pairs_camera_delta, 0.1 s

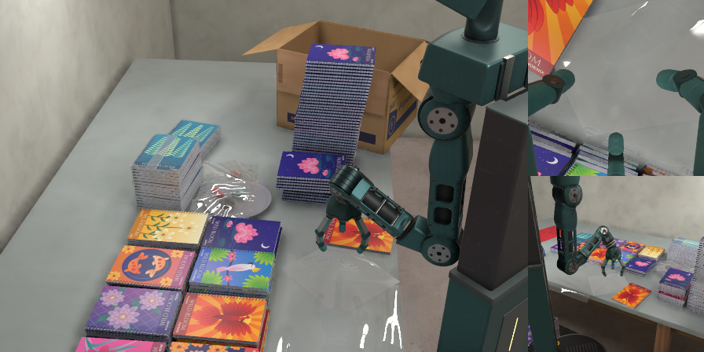R 205 170 1798, 2 84 54, -11 54 -83, 91, tips 0 -55 153, 47 27 153, -47 27 153. Camera 1215, -1 -84 -54

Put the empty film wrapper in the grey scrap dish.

position x=+0 y=+18 z=+11 grip=+1 thumb thumb_x=+0 thumb_y=+0 thumb_z=-1 index index_x=+0 index_y=+0 index_z=+0 middle middle_x=+0 middle_y=+0 middle_z=+0
